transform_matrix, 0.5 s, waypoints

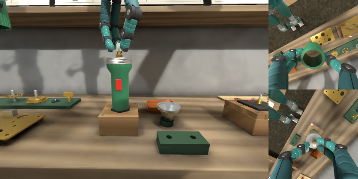R 443 29 186, 0 2 -100, 81 59 1, 19, tips 0 -18 146, 12 17 146, -12 17 147. L 402 239 248, 0 0 -100, 52 85 0, 51, tips 0 34 145, 12 -33 147, -12 -33 147. Base. Head 0 14. Camera 188 0 154, 97 0 -24, 0 -100 0
right matrix: -0.588 0.809 -0.004 0.443 0.809 0.588 0.015 0.029 0.014 0.006 -1.000 0.186; gripper: 0.019; thumb: 0.000 -0.018 0.146; index: 0.012 0.017 0.146; middle: -0.012 0.017 0.147
left matrix: -0.852 0.523 -0.001 0.402 0.523 0.852 -0.001 0.239 0.000 -0.001 -1.000 0.248; gripper: 0.051; thumb: 0.000 0.034 0.145; index: 0.012 -0.033 0.147; middle: -0.012 -0.033 0.147
base: 0.000 0.000 0.000
head: -0.001 0.244

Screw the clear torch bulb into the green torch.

right matrix: -0.979 -0.205 -0.007 0.447 -0.205 0.979 0.011 0.027 0.004 0.013 -1.000 0.186; index: 0.012 0.018 0.146; middle: -0.012 0.018 0.147
left matrix: -0.852 0.523 -0.001 0.401 0.523 0.852 -0.001 0.239 0.000 -0.001 -1.000 0.248; gripper: 0.036; thumb: 0.000 0.012 0.140; index: 0.012 -0.015 0.142; middle: -0.012 -0.016 0.143
